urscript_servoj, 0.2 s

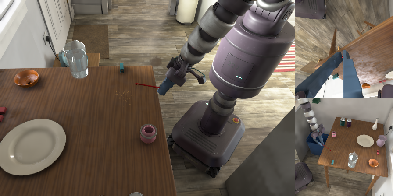R joints 16 14 -13 32 -30 0 107, 459 -193 43, 13 -32 -94, 95 31 2, 6. Torso joints 185. Camera 1015 120 702, -55 -38 -75, -63 78 6
servoj([0.2804, 0.2452, -0.2353, 0.5600, -0.5284, -0.0019, 1.8597])
rq_move(241)
set_torso([0.185])

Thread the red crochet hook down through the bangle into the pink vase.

servoj([0.3033, 0.2345, -0.0758, 0.5347, -0.6486, 0.0544, 1.7235])
rq_move(255)
